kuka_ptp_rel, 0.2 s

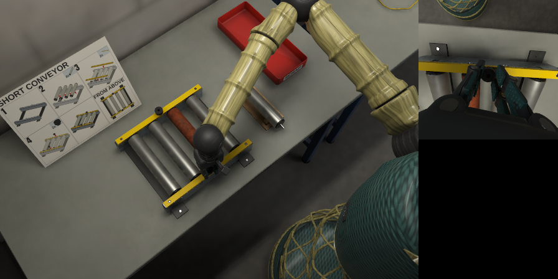R joints 106 34 70 117 97 74 -57, 627 -32 109, 0 0 -100, 69 72 0, 25. Torso joints 630. Base. Camera 457 398 1371, 15 -38 -91, -94 -35 -1

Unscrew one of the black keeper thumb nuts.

PTP_REL {A1 -0.93, A2 0.14, A3 1.19, A4 -0.06, A5 -0.42, A6 1.27, A7 -21.85}
GRIP(0.3)
